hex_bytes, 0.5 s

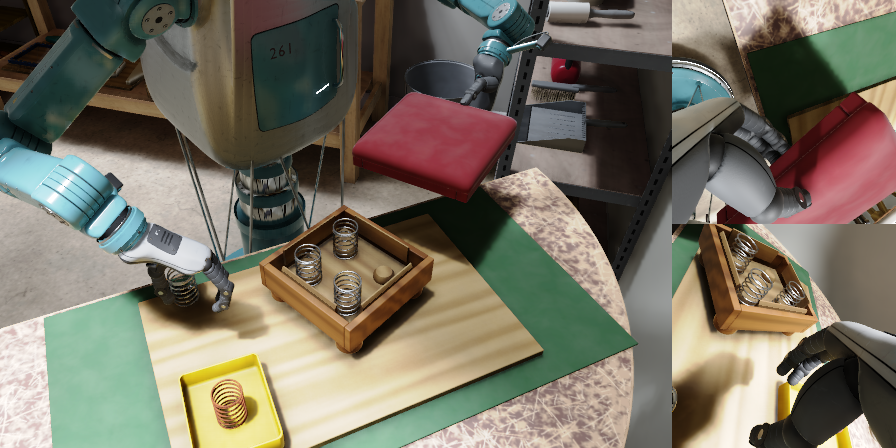R -208 617 538, 0 100 -1, 100 0 -7, 57, tips 15 11 124, 21 83 125, 4 83 126. L 225 554 913, -59 -4 -81, 3 -100 3, 35, tips 14 -23 124, 20 -73 125, 4 -74 125. Base. Camera 1475, -1 67 75, 100 1 0

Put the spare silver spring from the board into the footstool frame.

BBC5DA84680080080067D800800800800800800800800800800800800800800800C99800800800800800800800800800800800800
